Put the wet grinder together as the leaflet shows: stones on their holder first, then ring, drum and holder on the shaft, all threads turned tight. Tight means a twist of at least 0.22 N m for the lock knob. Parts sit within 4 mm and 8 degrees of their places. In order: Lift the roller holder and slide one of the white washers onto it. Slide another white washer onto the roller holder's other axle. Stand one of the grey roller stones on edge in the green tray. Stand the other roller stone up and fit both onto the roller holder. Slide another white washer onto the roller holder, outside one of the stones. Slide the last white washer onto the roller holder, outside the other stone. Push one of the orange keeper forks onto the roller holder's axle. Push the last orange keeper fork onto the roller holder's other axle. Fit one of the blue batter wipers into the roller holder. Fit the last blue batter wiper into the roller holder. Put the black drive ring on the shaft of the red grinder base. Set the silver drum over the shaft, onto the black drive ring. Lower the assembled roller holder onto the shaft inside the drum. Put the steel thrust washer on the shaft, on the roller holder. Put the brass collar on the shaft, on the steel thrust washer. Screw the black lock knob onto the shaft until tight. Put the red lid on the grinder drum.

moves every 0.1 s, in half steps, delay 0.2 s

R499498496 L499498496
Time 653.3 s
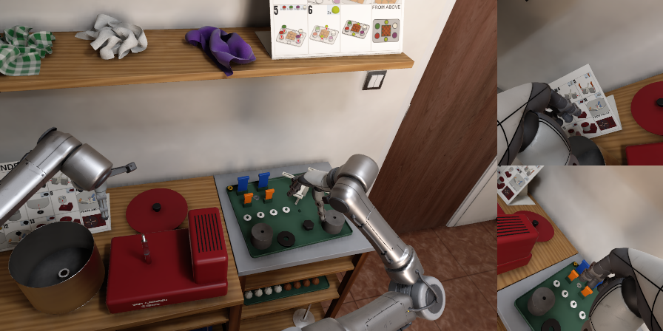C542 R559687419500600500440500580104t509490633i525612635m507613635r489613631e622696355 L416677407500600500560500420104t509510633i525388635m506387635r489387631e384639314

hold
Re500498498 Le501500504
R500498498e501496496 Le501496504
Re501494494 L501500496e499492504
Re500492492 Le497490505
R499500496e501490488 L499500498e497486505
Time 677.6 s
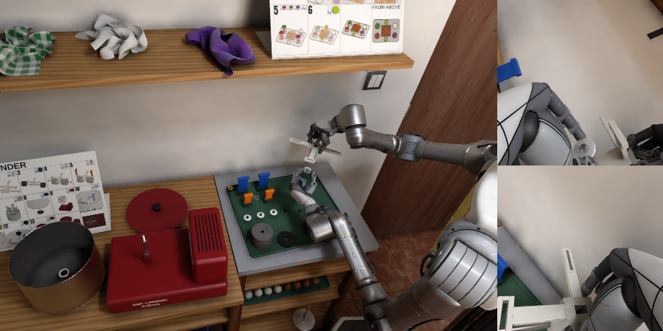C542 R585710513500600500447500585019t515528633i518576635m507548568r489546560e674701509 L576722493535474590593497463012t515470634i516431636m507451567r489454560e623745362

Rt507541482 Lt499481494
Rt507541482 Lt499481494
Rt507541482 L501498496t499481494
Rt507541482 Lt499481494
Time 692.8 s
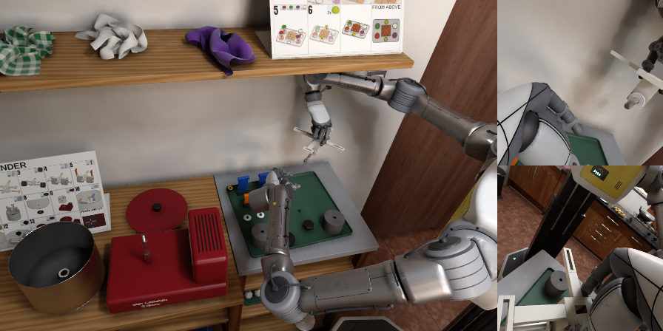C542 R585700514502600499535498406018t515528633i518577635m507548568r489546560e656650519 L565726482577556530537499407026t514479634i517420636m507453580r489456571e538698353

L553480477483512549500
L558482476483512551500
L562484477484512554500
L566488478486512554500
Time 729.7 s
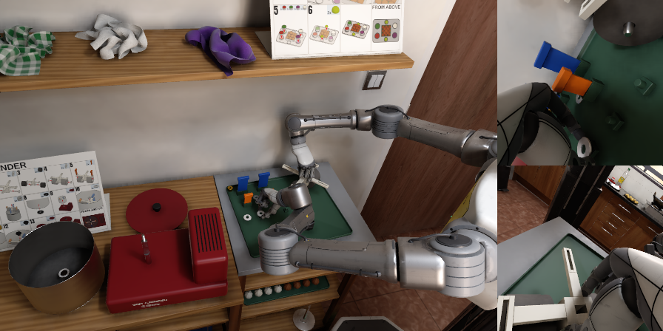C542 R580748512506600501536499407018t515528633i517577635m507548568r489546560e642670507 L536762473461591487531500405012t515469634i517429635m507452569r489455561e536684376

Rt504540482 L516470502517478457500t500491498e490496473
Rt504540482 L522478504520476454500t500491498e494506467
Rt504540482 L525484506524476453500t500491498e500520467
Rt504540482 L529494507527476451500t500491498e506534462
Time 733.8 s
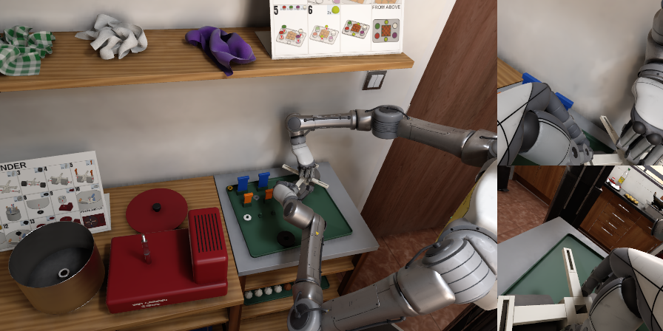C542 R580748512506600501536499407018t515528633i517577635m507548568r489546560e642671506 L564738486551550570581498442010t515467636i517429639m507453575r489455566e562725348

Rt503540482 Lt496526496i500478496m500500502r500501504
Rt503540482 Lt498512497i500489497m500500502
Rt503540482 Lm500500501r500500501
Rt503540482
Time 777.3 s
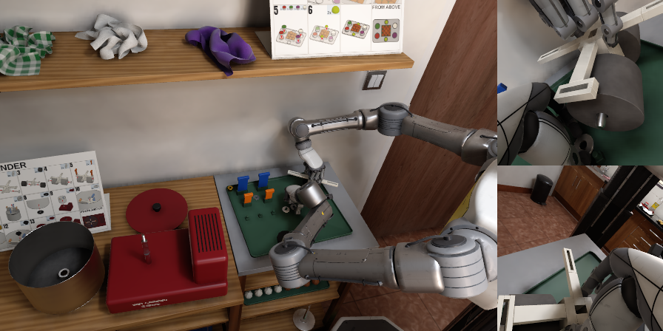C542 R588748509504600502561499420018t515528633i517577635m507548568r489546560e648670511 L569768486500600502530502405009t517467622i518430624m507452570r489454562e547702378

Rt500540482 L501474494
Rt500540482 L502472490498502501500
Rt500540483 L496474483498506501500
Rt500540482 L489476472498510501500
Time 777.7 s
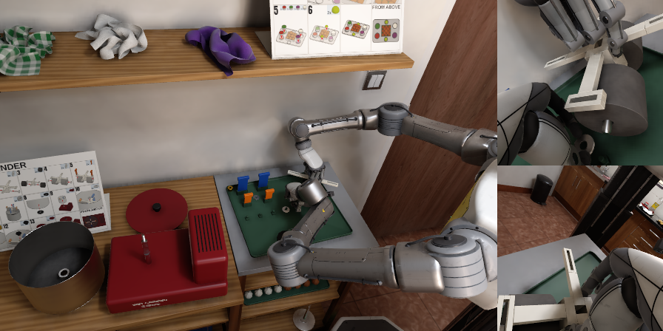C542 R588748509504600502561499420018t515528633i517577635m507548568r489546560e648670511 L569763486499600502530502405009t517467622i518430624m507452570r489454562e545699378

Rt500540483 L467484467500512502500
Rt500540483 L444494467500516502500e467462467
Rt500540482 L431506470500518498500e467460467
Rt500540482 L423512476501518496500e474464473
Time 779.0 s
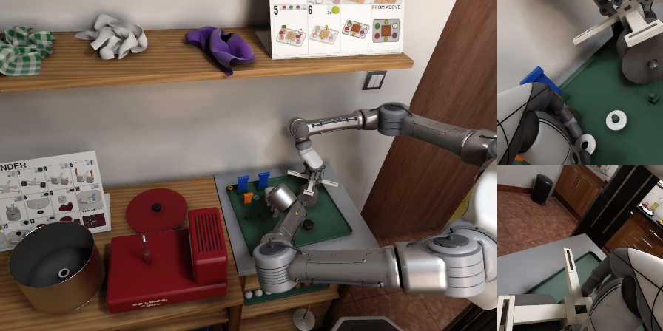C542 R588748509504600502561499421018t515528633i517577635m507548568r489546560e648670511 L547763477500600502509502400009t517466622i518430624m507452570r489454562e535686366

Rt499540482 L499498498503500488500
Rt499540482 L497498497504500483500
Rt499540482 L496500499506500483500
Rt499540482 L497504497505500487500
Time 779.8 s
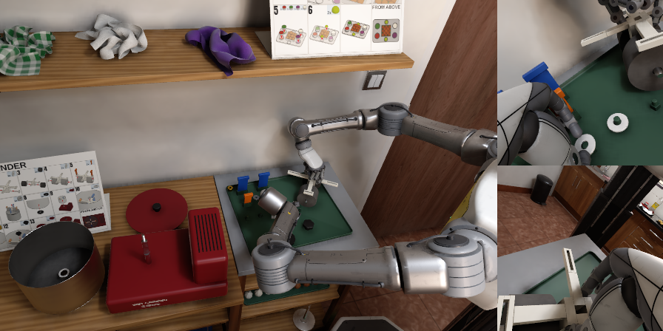C542 R588748509504600502561499421018t515528633i517577635m507548568r489546560e648670511 L547765477515599506510505401009t517466622i518430624m507452570r489454562e534685366

Rt499540482 Lt500498499i500503499
Rt499540482 Lt500501500i500499500
Rt499540482
Rt499540482 Lt500501500
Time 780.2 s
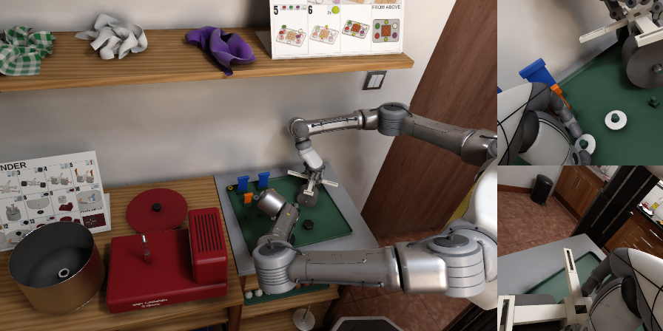C542 R588748509504600502561499421018t515528633i517577635m507548568r489546560e648670511 L547766477515599506510505401009t517467622i518430624m507452570r489454562e534686366

Rt499540482 Lt499504500i499497500m500501503r500501503
Rt499540482 Lt499507500i499494499m500501506r500501505
Rt499540482 Lt499510500i499492499m500500507r500501506
Rt499540482 Lm500500507r500501506
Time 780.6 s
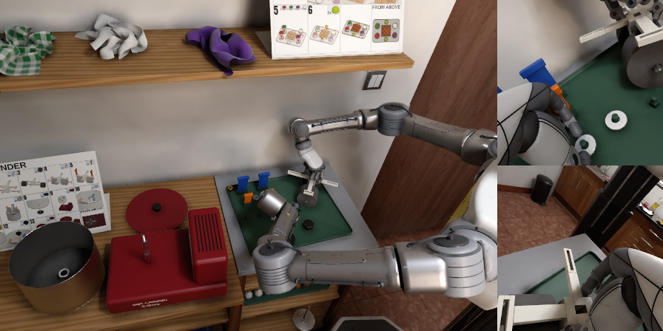C542 R588748509504600502561499421018t515528633i517577635m507548568r489546560e648670511 L547766477515599506510505401012t516469622i518428624m507453571r489455564e534686366

Rt499540482
Rt499540482 Lm500500503
Rt499540482 L502494499r500500501
Rt499540482 L502488499
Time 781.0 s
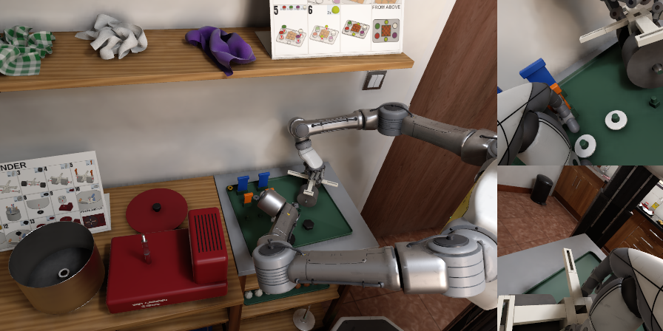C542 R588748509504600502561499421018t515528633i517577635m507548568r489546560e648670511 L547766477515599506510505401025t515478622i517421623m507453579r489456570e534686366

Rt499540482 L503480497
Rt499540482 L503474497
Rt499540482 L502474499
Rt499540482 L502480499
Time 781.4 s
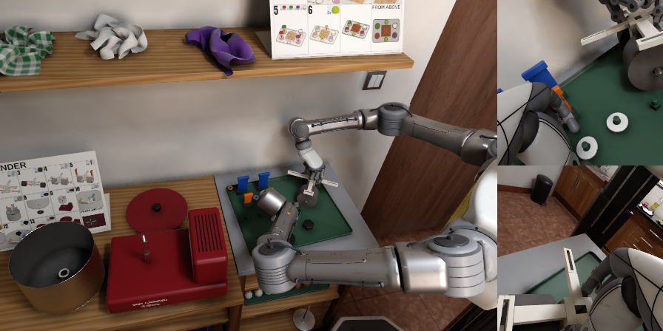C542 R588748509504600502561499421018t515528633i517577635m507548568r489546560e648670511 L547763477515599507510505401025t515478622i517421623m507453580r489456571e533684365

Rt499540482 L503488497
Rt499540482
Rt499540482
Rt499540482
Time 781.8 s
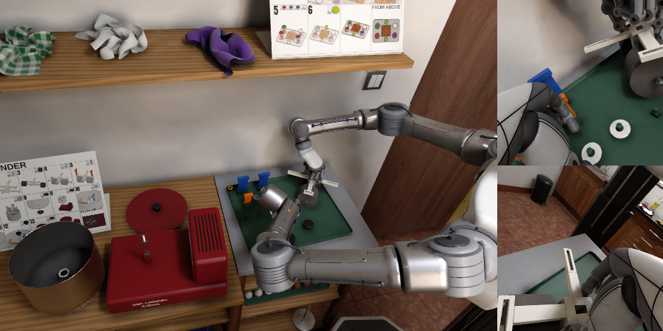C542 R588748509504600502561499421018t515528633i517577635m507548568r489546560e648670511 L547760477515599506510505401025t515478622i517421623m507453580r489456571e533683365

Rt499540482
Rt499540482 L502492499
Rt499540482 L502482499
Rt499540482 L503466497
Rt499540482 L503450497
Rt499540482 L504442499
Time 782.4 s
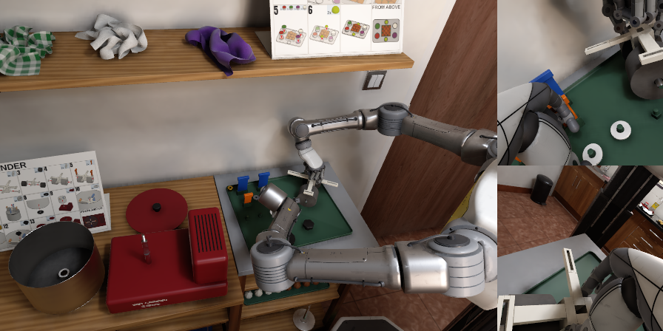C542 R588748509504600502561499421018t515528633i517577635m507548568r489546560e648670511 L547757477515599506510505401025t515478622i517421623m507453580r489456571e532681364

Rt499540482 L502440499
Rt499540482 L502448499
Rt499540482 L503462497e493468504
Rt499540482 L503478497
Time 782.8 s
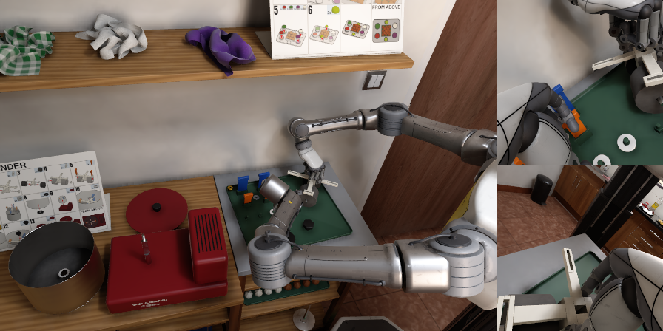C542 R588748509504600502561499421018t515528633i517577635m507548568r489546560e648670511 L547745477515599507510505401025t515478622i517421623m507453580r489456571e529674363

Rt499540482
Rt499540482
Rt499540482
Rt499540482
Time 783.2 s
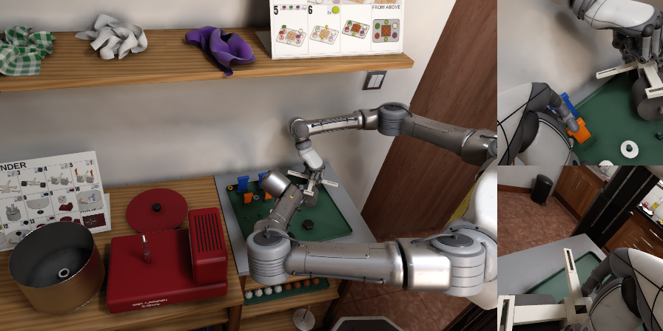C542 R588748509504600502561499421018t515528633i517577635m507548568r489546560e648670511 L547743477515599506510505401025t515478622i517421623m507453580r489456571e529671363

Rt499540482 Lt500501501i500498502
Rt499540482 Lt498507507i498490508
Rt499540482i506456480 Lt496518512i499478512
Rt499540482 Lt495525510i500476509
Rt499540482 Lt495524504i501482503
Rt499540482 Li501489499
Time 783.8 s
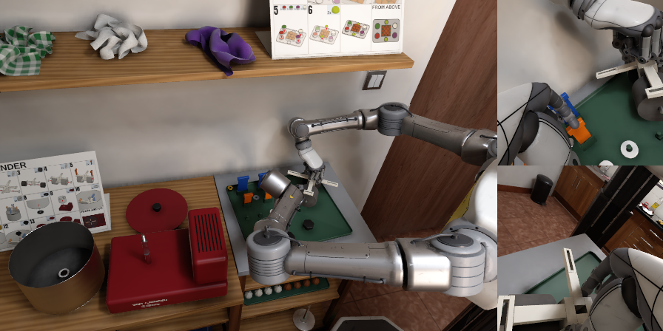C542 R588748509504600502561499420018t515528633i518577635m507548568r489546560e648670511 L547743477515599506510505401053t511494634i515399635m507453580r489456571e529671363

Rt499540482 Lt499507499
Rt499540482
Rt499540482 Lt500499500
Rt499540482 L504496499t501496500i500504501
Rt499540482 L504494499500498502500t501493500i500507501
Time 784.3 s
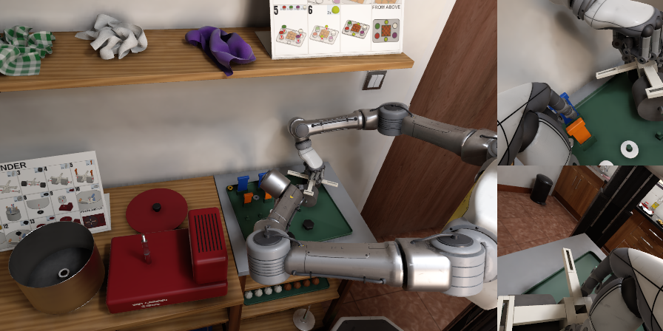C542 R588748509504600502561499420018t515528633i518577635m507548568r489546560e648670511 L547743477515599506510505401073t509509633i516388634m507453580r489456571e529671363

Rt499540482 L507490498500496506500t502491500i500510501
Rt499540482 L511488499500494508500t502490500i500510500
Rt499540482 L515488500499492510500t502489500i500510500
Rt499540482 L516492500497490512500t502489500i500510500
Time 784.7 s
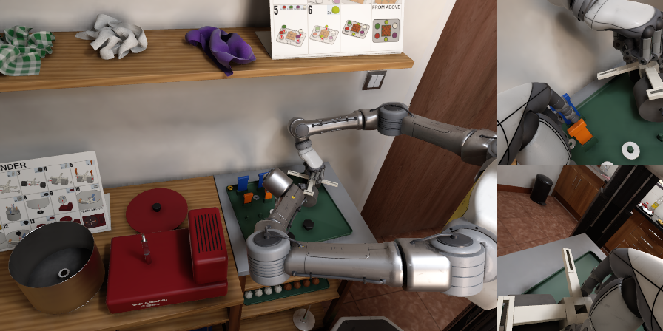C542 R588748509504600502561499420018t515528633i518577635m507548568r489546560e648670511 L548741477512599507512505401057t511499634i517399636m507453580r489456571e529672363

Rt499540482 L518496503497490514500t502489500i500510500
Rt499540482 L517500504498490514500t502489501i500511500
Rt499540482 L519506505498490514500t502490501i500511500
Rt499540482 L522510504497488514500t500499500i500502500
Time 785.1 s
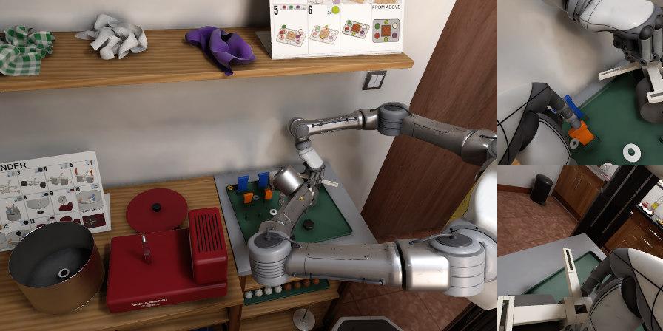C542 R588748509504600502561499420018t515528633i518577635m507548568r489546560e648670511 L550741478502600506519505402037t513485634i517412635m507453580r489456571e530676365

Rt499540482 L522512504496488516500t500495499i500506499m500500498r500500498
Rt499540482 L522514504496488516500t500502500i500502500m500500501r500500501
Rt499540482 L519516505494486515500t500499500i500504500m500500501r500500501
Rt499540482 L519516505492486516500i500501500m500500501
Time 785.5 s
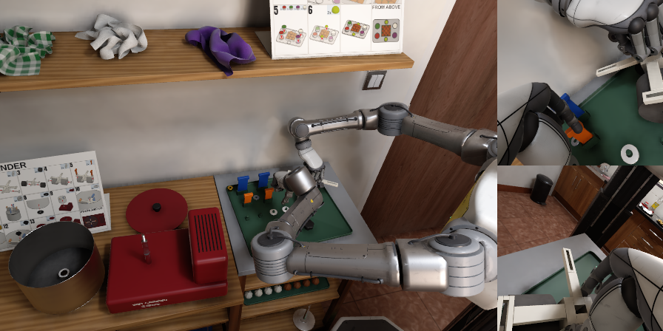C542 R588748509504600502561499420018t515528633i518577635m507548568r489546560e648670511 L554744479490599502529505404028t513481634i517419635m507453580r489456571e533681370

Rt499540482 L519518505492488516500t500494499i500506499m500500498r500500498
Rt499540482 L520520503492488515500t500499500i500501500m499500500r500501500
Rt499540482 L517520504492486515500t500499500i500501500m500500501e524512545
Rt499540482 L516522504492486516500i500498501m500500501r500500501
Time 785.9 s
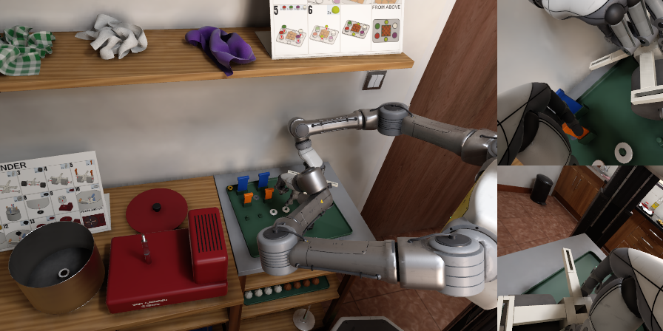C542 R588748509504600502561499420018t515528633i518577635m507548568r489546560e648670511 L558749480480598495538503407024t514478634i517422635m506453579r489457571e538685379

Rt499540482 L516522504492486516500
Rt499540482 L516526502490486516500
Rt499540483i505457481 L516528504490486514500
Rt499540483 L514528503490486514500
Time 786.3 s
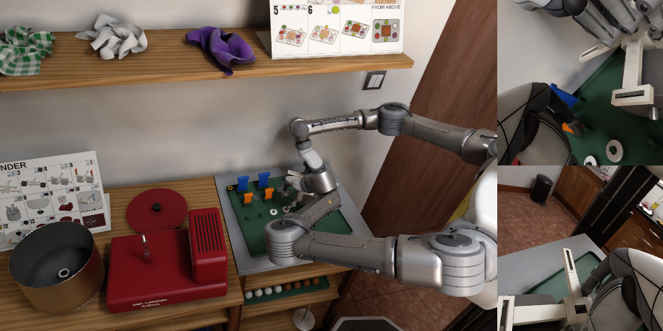C542 R588748509504600502561499420018t515528633i518577635m507548568r489546560e648670511 L560754481470594485547501412026t514479634i517420636m507453580r489457571e544689388

Rt499540483 L510524501493490513500
Rt499540482 L506516500496494509500
Rt500540482 L502508499
Rt500540482 L502502499500498502500
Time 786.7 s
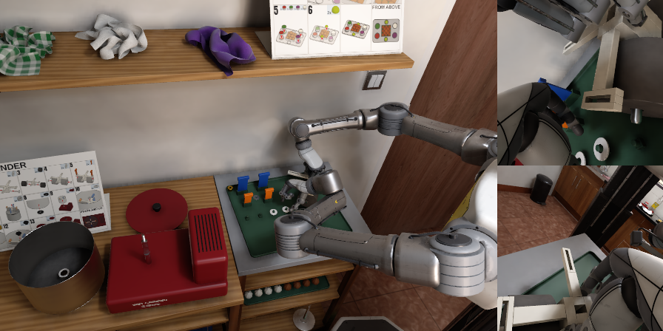C542 R588748509504600502560499420018t515528633i518577635m507548568r489546560e648670511 L561759482464591478553501415026t514479634i517420636m507453580r489457571e550693394

Rt500540483
Rt500540482 L501496496500500500500
Rt500540482 L501496496
Rt500540483 L500500498
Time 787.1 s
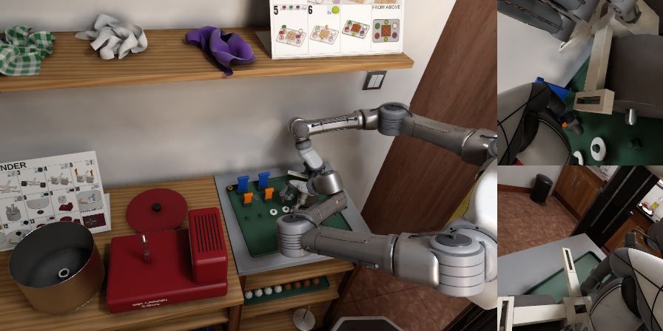C542 R588748509504600502560499420018t515528633i518577635m507548568r489546560e648670511 L561759482464591478553501415026t514479634i517420636m507453580r489457571e551693395

Rt500540483 L502506499
Rt500540482 L504514499
Rt500540482 L504522499i500501499e509506506
Rt500540482 L504522499500500498500t501496500i500505499
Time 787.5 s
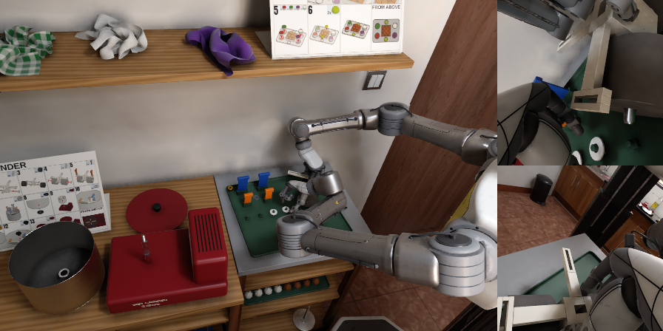C542 R588748509504600502560499420018t515528633i518577635m507548568r489546560e648670511 L562761482464591478553501415026t514479634i517420636m507453580r489457571e551694395

Rt500540483 L504514499t501495500
Rt500540483 L502508499500500500500
Rt500540483 Lt500496500i499503500
Rt500540482
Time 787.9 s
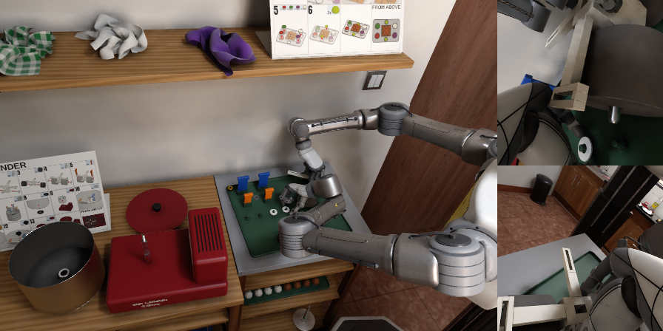C542 R588748509504600502560499420018t515528633i518577635m507548568r489546560e648670511 L562765482464591478553500415019t514474634i517425635m507453580r489457571e553695396

Rt500540483 Lt501497500i500503500
Rt500540483 Lt500497500i500503500
Rt500540483 Lt500497500i500503500
Rt501540483 Lt501497500i500503500
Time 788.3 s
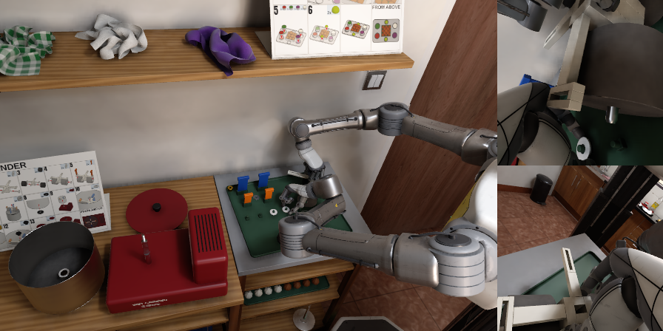C542 R588748509504600502560499420018t515528633i518577635m507548568r489546560e648670511 L562765482464591478553500415014t515471634i516428635m507453580r489457571e553695396

Rt501540483 Lt500501500i500499500
Rt501540483 Lt500493498i501507498m500500499r500500499
Rt501540483 L499496496t501486496i502514496m500500497r500500497
Rt501540483 Lt502481494i503519494m500500496
Rt501540483 Lt501482495r500500497
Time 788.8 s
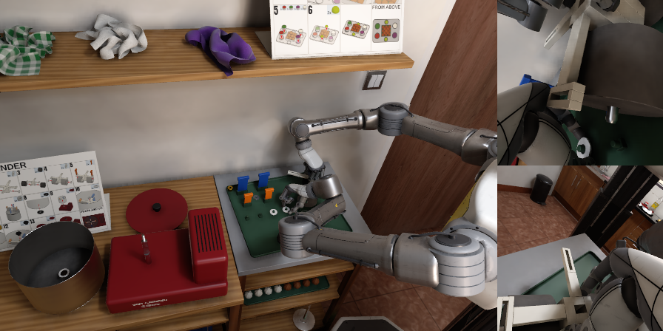C542 R588748509504600502560499420018t515528633i518577635m507548568r489546560e648670511 L562765482464591478553500415012t515469634i517429635m507453579r489457570e552695395

Rt501540483 Lt501482495i502517495m500500497r500500497
Rt501540483 Lt501482495m500500497r500500497
Rt501540483 Lt501483495m500500497r500500497
Rt501540483 L501498496t501484495m500500497r500499497
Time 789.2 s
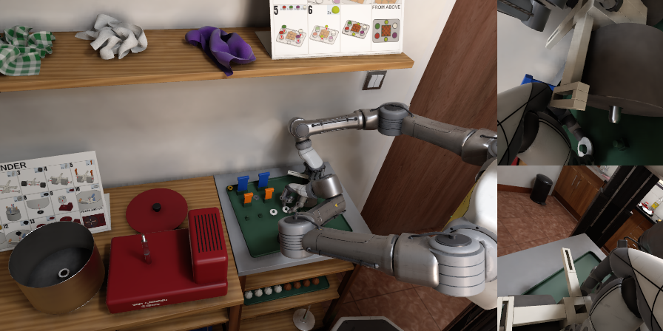C542 R588748509504600502560499420018t515528633i518577635m507548568r489546560e648670511 L562764482464591478553500415009t516467633i517431635m507453574r489457566e552695395

Rt501540483 L501492496t501484495m500500497r500499497
Rt501540483 L501484496500498498500t501484495i503517495m500500497r500499497
Rt501540483 L501478494505498497500t501487496m500500497
Rt501540483 L505474489515496491500t499492498i502516495m500499498r500499498
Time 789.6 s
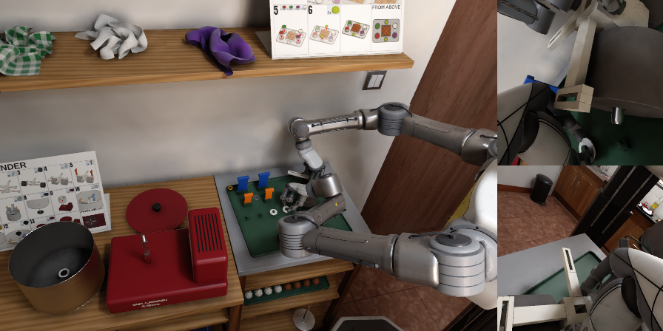C542 R588748509504600502560499420018t515528633i518577635m507548568r489546560e648670511 L562762482465591478554500416000t518455630i518440632m507453570r489455562e552694395

Rt501540483 L510470486525494484500t499494499m500499498r500498499
Rt501540483 L513474481535494478500t498512504i498489504m500500505r500500504e472514439
Rt501540483 L510484486525498484500t498508504i498493504m500501512r500502511e480510456
Rt502540483 Lt499505503i499496503
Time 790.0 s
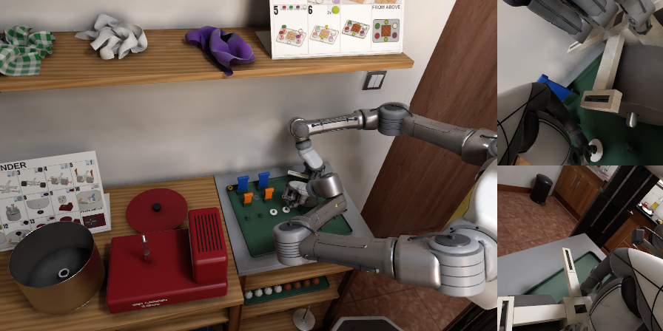C542 R588748509504600502560499420018t515528633i518577635m507548568r489546560e648670511 L564758480477597495557509419000t517459632i517438634m507453571r489455563e547696387

Rt502540482 Li500503501
R502488499500500500500t502540482 L502498499t501495500i501506500
Rt502540483 Lt501495500i501506500
R503488497t502540483 Lt501495500i501507499
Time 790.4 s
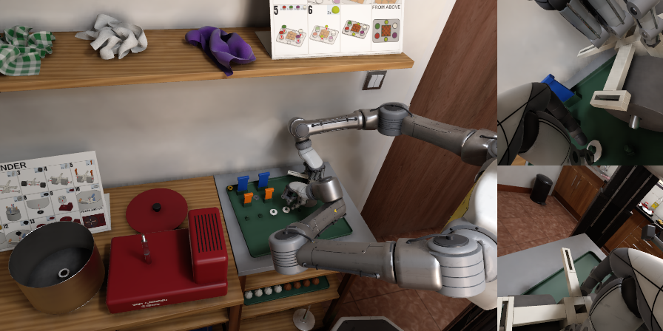C542 R588747509504600502560499420018t515528633i519577635m507548568r489546560e648670511 L564757480478598496557510418000t517460634i517438636m507453580r489456571e546696384

Rt502540483 Lt501496500
Rt502540482 Lt500495498i501506498m500500499r500500499
Rt502540482 Lt501490496i502511496m500500498r500500498
Rt502540482 Lt500496498i501505498
Rt502540482 L500496498500500502500t498509500i499490500m499500500r500500499
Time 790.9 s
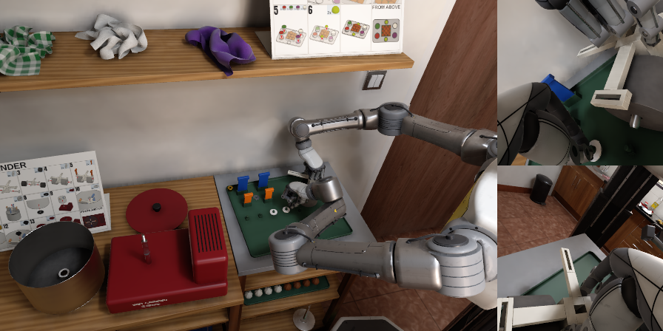C542 R588747509504600502560499420018t515528633i519577635m507548568r489546560e648670511 L564757480478598496557510418000t517456634i518444635m507453579r489456571e546696384

Rt502540483 L500496498497500503500t497520500i498479500m500500501r500500501
Rt502540483 L500496500495502505500t497521500i498477500m500500502
Rt502540482 L498496500493502504500m500500501
Rt502540482 L498498500490502506500r500500501
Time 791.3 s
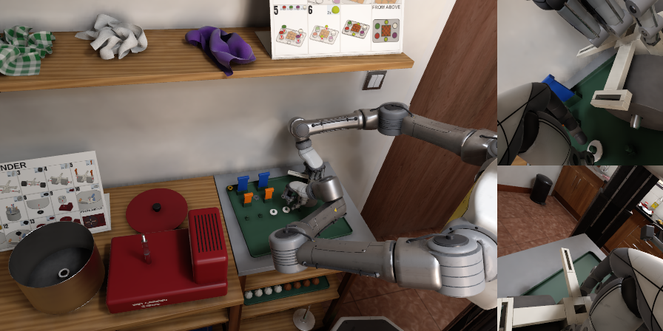C542 R588747509504600502560499420018t515528633i519577635m507548568r489546560e648670511 L564757480476597494556509418020t514475634i516424635m507453580r489456571e546696385

Rt502540482 L498498501490500506500
Rt503540483 L498500501492500506500
Rt503540483 L498500500492502506500
Rt503540482 L496500499490502508500
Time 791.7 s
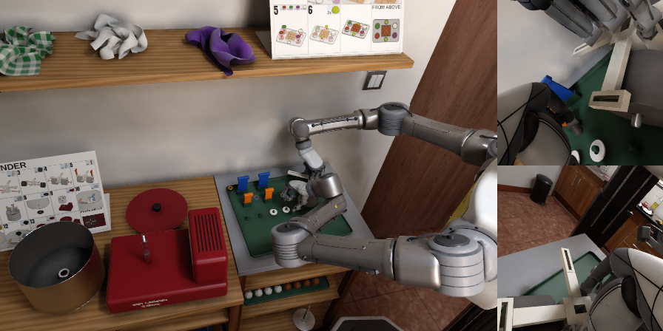C542 R588747509504600502560499420018t515528633i519577635m507548568r489546560e648670511 L563758481472595487555505417025t514478634i516420635m507453580r489456571e547694389

Rt503540482 L496500501490502508500
Rt503540482 L498502501492502506500
Rt503540483 L498502500492502506500
Rt503540483 L498502500492500506500
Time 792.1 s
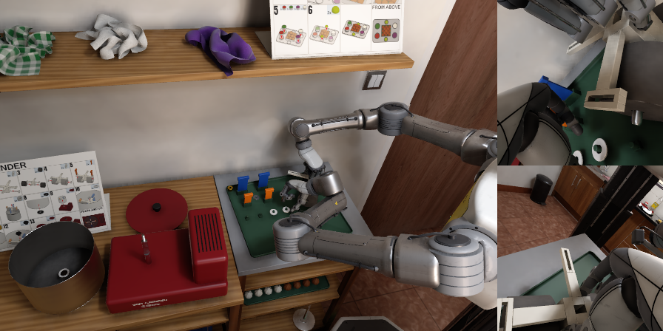C542 R588747509504600502560499420018t515528633i519577635m507548568r489546560e648670511 L562758481467593482554502416026t514478634i516420635m507453580r489456571e549693393

Rt503540482 L500500500495500505500
Rt503540482 L500500498
Rt503540482
Rt503540483
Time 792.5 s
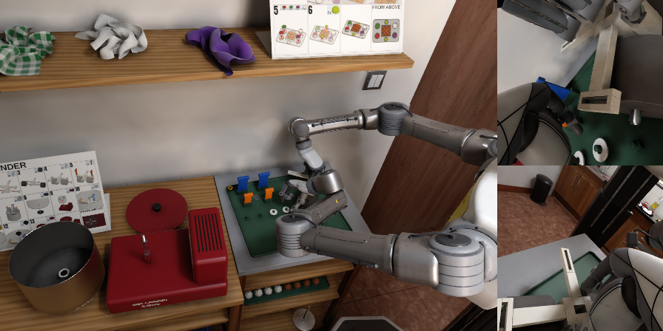C542 R588747509504600502560499420018t515528633i519577635m507548568r489546560e648670511 L561759482464591478554501416026t514478634i516420635m507453580r489456571e550693395

Rt503540483
Rt504540483
Rt504540482 L503498497
Rt504540482 L503502497
Rt504540482 L503508497
Rt504540483 L505516497498502501500
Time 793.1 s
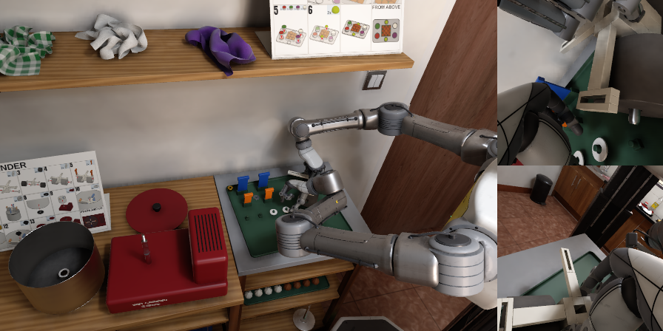C542 R588747509504600502560499420018t515528633i519577635m507548568r489546560e648670511 L561759482464591478554501416026t514478634i516420635m507453580r489456571e550693395

Rt504540483 L507522498t500499500e510506509
Rt504540483 L507520498t501496500i500504500e509506506
Rt504540482 L506512500e507506504
Rt504540482 L503506497t501496500i500504500e505504503
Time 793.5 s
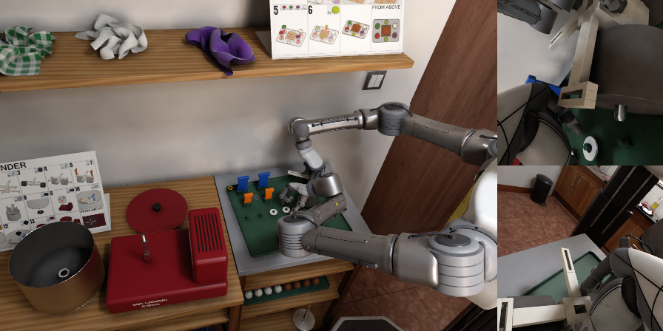C542 R588747509504600502560499420018t515528633i519577635m507548568r489546560e648670511 L562764482464590477553500415024t514477634i516421635m507453580r489456571e552694396

Rt504540482 Lt501497500i500504500
Rt504540483 Li500504500
Rt505540483i505457481 Lt501497500i500504500
Rt505540482 Li500504500
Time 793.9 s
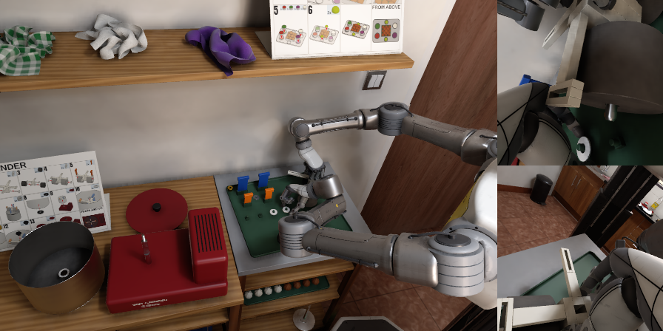C542 R588747509504600502560499420018t515528633i519577635m507548568r489546560e648670511 L562765482464590477553500415017t515473634i517425635m507453580r489456571e552695396

Rt505540482i505457481 Lt501497500i500504500
Rt505540482 Lt501497500i500499500
Rt505540482 Li500499500
Rt505540482 Lt501497501
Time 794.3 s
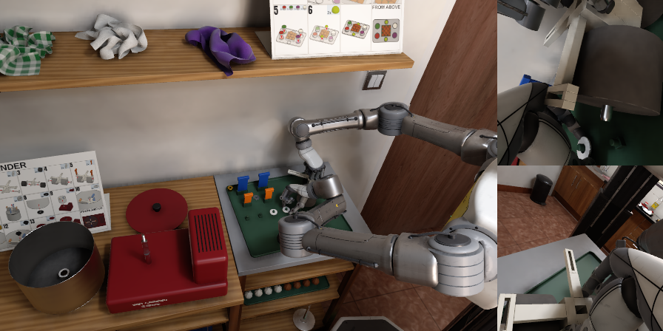C542 R588747509504600502560499420018t515528633i517577635m507548568r489546560e648670511 L562765482464590477553500415013t515470634i517427636m507453580r489456571e552695396

Rt504540482 Lt500497500i500507499r500500499
Rt504540482 Lt500490497i501514496m500500497r500500497
Rt504540482 Lt501483494i502521494
Rt504540482 Lt501482494i503519494m500500496r500500497
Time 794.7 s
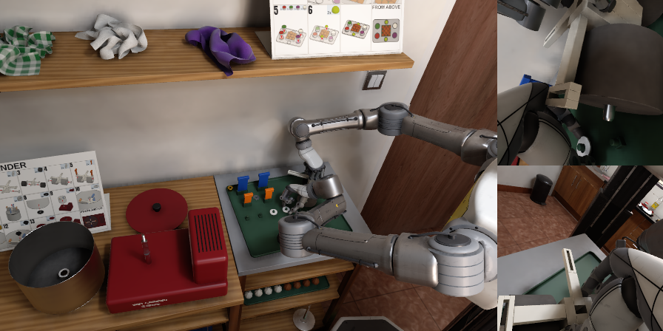C542 R588747509504600502560499420018t515528633i517577635m507548568r489546560e648670511 L562765482464590477553500415011t516468634i516429635m507453579r489456570e552695396

Rt504540482 Lt501482494i503519494m500500497r500500497
Rt504540482 L503496497t501482494m500500497r500500497
Rt504540482 L501492496t501482494m500500497r500500497
Rt504540482 L501484496t501483495m500500497r500499497
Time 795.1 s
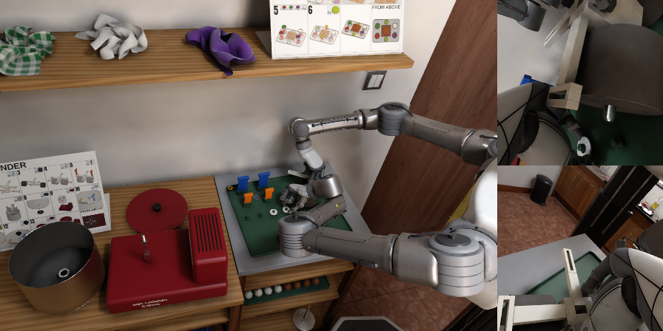C542 R588747509504600502560499420019t515528633i517577635m507548568r489546560e648670511 L562765482464590477553500415009t516467633i516429635m507453575r489456566e552695396

Rt504540482 L503480495503498497500t500489496m500500497r500499497
Rt504540482 L504470493507494489500t500490497m500500497r500499497
Rt504540482 L504464491513490481500t499496499i501507498m500500497
Rt504540482 L505464489522484471500t499494499i501508498m500499497r500499498
